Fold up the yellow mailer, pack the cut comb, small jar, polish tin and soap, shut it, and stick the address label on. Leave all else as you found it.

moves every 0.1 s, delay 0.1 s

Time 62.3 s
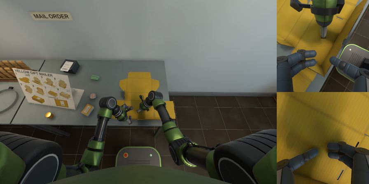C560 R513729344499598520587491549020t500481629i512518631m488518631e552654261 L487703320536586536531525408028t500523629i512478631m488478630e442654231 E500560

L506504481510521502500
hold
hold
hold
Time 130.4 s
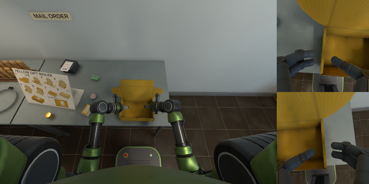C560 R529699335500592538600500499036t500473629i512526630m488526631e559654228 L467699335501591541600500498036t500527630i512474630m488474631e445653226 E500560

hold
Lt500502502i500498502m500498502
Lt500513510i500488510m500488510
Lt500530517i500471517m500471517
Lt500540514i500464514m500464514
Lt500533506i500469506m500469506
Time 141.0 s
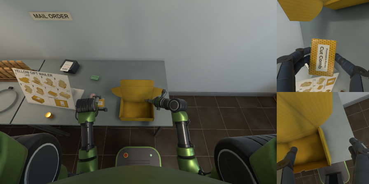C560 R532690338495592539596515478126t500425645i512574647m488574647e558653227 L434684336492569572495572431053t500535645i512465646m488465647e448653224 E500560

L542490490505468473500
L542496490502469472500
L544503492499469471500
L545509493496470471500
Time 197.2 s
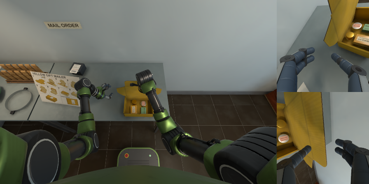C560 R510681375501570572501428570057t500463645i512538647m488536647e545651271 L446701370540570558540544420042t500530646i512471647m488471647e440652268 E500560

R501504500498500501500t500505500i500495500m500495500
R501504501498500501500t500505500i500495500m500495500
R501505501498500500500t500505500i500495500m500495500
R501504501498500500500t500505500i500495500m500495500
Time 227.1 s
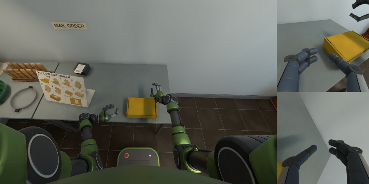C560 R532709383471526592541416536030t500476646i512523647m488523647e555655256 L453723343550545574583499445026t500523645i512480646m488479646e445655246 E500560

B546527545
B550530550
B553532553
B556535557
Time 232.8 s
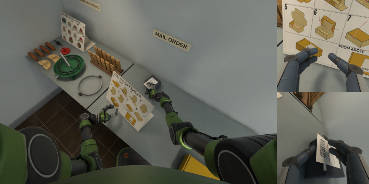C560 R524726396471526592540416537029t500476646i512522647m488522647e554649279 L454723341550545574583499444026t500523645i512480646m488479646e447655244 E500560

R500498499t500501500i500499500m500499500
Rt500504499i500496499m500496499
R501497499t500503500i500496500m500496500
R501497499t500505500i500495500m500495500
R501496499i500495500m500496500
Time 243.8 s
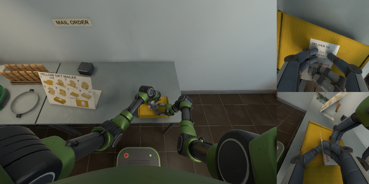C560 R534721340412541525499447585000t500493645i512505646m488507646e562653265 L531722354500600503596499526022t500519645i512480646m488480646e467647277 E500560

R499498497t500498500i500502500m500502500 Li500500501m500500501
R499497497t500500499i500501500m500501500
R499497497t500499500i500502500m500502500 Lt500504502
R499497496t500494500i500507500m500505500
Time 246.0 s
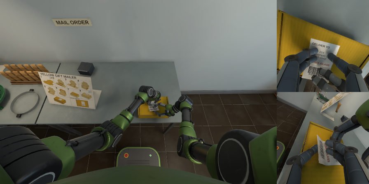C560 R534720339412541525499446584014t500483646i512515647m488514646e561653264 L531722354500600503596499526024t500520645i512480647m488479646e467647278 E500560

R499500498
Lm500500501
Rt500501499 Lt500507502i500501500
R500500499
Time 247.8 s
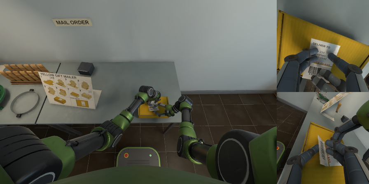C560 R534720339412541525499447585013t500485646i512515647m488514646e561653264 L531722354500600503596499526025t500521646i512480647m488480647e467647278 E500560

R500498490503500500500 L499504499
R500497483506500500500 L499503499
R502496480508500500500t500499500m500501500 L499500500m500501499
R508492475512500500500 L499496506t500506501
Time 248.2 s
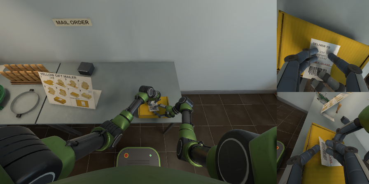C560 R534720335412540527499443582013t500485646i512515647m488514646e560655257 L531722354500600503596500526025t500521646i512480647m488480647e467647278 E500560

R517489471515500500500t500498500i500502500m500502500 L499494511t500506501
R531486469516501500500 L499498511t500503500m500499500
R544486471514501500500t500497500i500504500m500503500 L499504507t500496499
R553486477511501499500m500503500 L498508502t500494499
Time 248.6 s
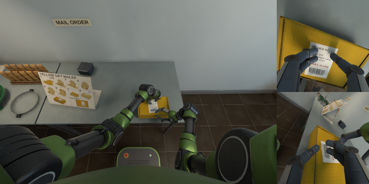C560 R539717326412535532499432573016t500483646i512516647m488516646e556655246 L531721356499600503596500526030t500527647i512480647m488481646e468646279 E500560

R558487483509502497500t500496500i500503500m500504500
R561488488508504493500t500496500i500503500m500504500 L498501498t500496499
R562488491508505491500i500503500 L497497495t500496499
R561488493507505490500t500497500i500504500m500503501 L499492485500502501500t500496499
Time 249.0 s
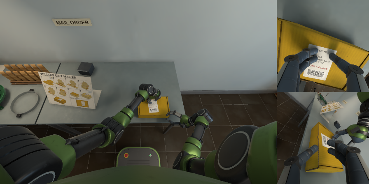C560 R562712320415534540498422563025t500478646i512520647m488520646e555655245 L531722358500600503596500526026t500523645i512480647m488480646e468646281 E500560

R557488493505503492500m500502500 L501488474500504500500t500498500
R542491494 L503487463500506500500t500500501
R524495496501500497500m500501500 L503490457500507500500
R509498498 L503496460500507500500t500501500
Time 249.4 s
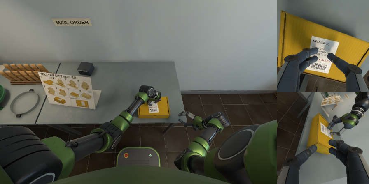C560 R580708317420539546494419558030t500476646i512523647m488522646e559655248 L532718348499600503598500522024t500520646i512480647m488480646e464650272 E500560

L502503466500506500500
L501510479500504500500
L500515490
L499515497
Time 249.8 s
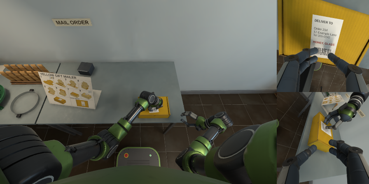C560 R581708318420540545493419558030t500476646i512523647m488523647e559655249 L532719339499600503599500515024t500521645i512480647m488480646e462651267 E500560

L499510499
L499505499
R499499499
hold
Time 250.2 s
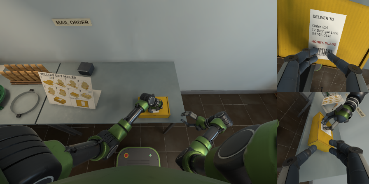C560 R581708318420540545493419558030t500476646i512523647m488523647e559655249 L533722338500600503599500515024t500520645i512479646m488480646e462651267 E500560

Li500501500
Lt500502501
Lm500500501
Li500501501
L498502499t500504502i500500501m500499501
L498496499m500498501
L498489499t500505501i500498500m500496500
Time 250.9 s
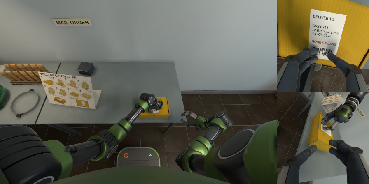C560 R581708318420540545493419558030t500476646i512523647m488523647e559655249 L533722338499600503599500515025t500521646i512480647m488480647e462651267 E500560

L498477499t500505501i500498500m500497500
L495467499t500502500i500497500
L483466498t500500499m500498500
L470470498t500501499i500497500m500497500
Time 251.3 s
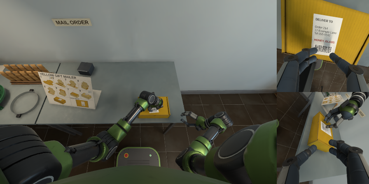C560 R581708318420540545493419558030t500476646i512523647m488523647e559655248 L532714338499600503599500515031t500525647i512478647m488477647e461652265 E500560

L456477497m500498500
L448481498t500503500i500497500m500497500
L443483497t500502500
L442484498t500503500i500497500m500497500
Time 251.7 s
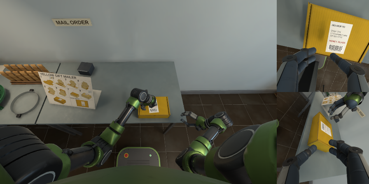C560 R581708318420540545493419558030t500476646i512523647m488523647e559655248 L514706337500600503599500515036t500527646i512474647m488474647e453654258 E500560

L443484497t500502500
L445485497
L454487497
L465490498
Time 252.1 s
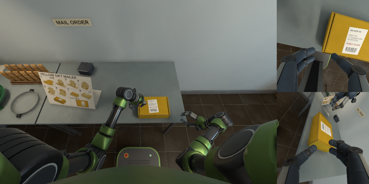C560 R581708318420540545493419558030t500476646i512523647m488523647e559655249 L497701337500600503599499515040t500529646i512472647m488472647e449655253 E500560

L480494498
L491497499
hold
hold
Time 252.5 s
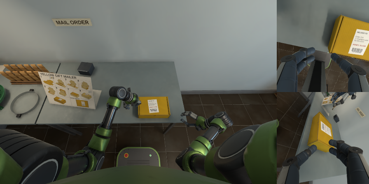C560 R581708318420540545493419558030t500476646i512523647m488523647e559655249 L490699336500600503599500515040t500529646i512472647m488472647e447655250 E500560

hold
hold
hold
hold
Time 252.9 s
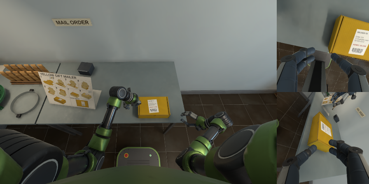C560 R581708318420540545493419558030t500476646i512523647m488523647e559655249 L490699336499600503599500515040t500529646i512472647m488472647e447655250 E500560

hold
hold
hold
hold
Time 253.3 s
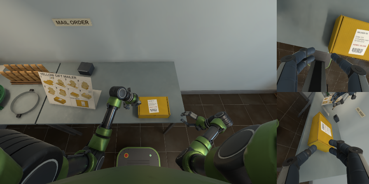C560 R581708318420540545493419558030t500476646i512523647m488523647e559655249 L490699336499600503599500515040t500529646i512472647m488472647e447655251 E500560

done
